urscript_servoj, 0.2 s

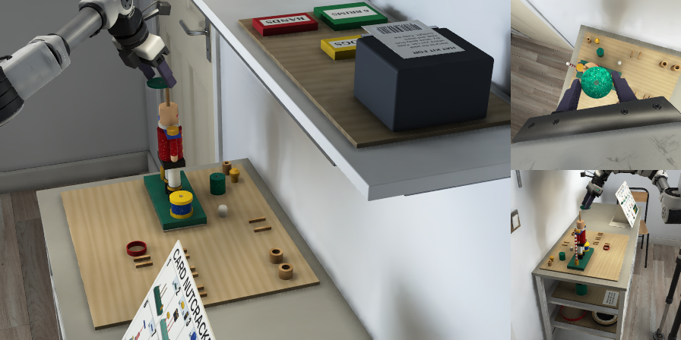R joints 77 108 -69 121 -74 70 22, 700 -21 349, 43 24 -87, 48 -87 0, 57. Torso joints 677. Base. Camera 351 -1685 1044, 28 83 -48, 95 -32 -1
servoj([1.3420, 1.8768, -1.2027, 2.1136, -1.2964, 1.2229, 0.3761])
rq_move(124)
set_torso([0.677])
set_base([0.000, 0.000, 0.0000])

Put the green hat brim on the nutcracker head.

servoj([1.3064, 1.8898, -1.2174, 2.1002, -1.3059, 1.2142, 0.3985])
rq_move(128)
